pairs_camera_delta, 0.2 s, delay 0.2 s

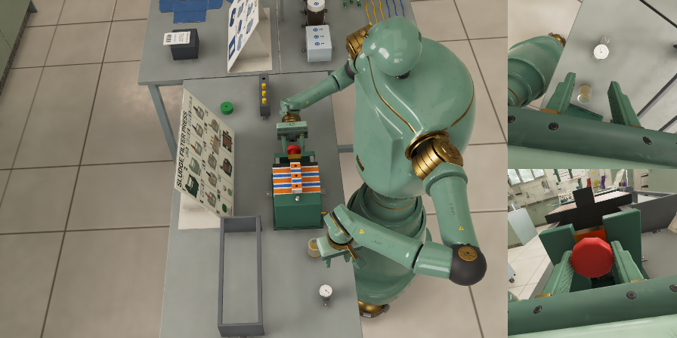R 142 -62 1854, 2 82 -57, -100 6 6, 50. L 231 253 1451, 7 58 81, -96 26 -10, 46. Base. Camera 1584, -7 -58 -81

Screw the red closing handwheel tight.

R: position x=-2 y=+0 z=+1 rotation rx=+1.0 ry=+42.8 rz=-28.7 grip=-6 | L: position x=-1 y=+0 z=+0 | base forward=+0 left=+0 turn_left=+0.0
